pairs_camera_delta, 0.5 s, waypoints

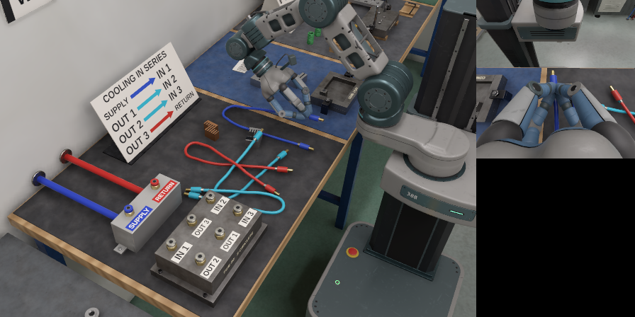R 190 -135 1445, 69 71 11, -72 69 10, 3, tips 0 -9 159, 7 0 159, 0 13 156, -13 0 156. Base. Camera 1833, 0 -73 -69

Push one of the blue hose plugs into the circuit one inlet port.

position x=-14 y=-63 z=-101 rotation rx=+11.8 ry=-14.3 rz=+17.0 grip=-3 thumb thumb_x=+0 thumb_y=+36 thumb_z=-28 index index_x=-47 index_y=+0 index_z=-45 middle middle_x=+0 middle_y=-41 middle_z=-35 ring ring_x=+42 ring_y=+0 ring_z=-36 | base forward=+0 left=+0 turn_left=+0.0
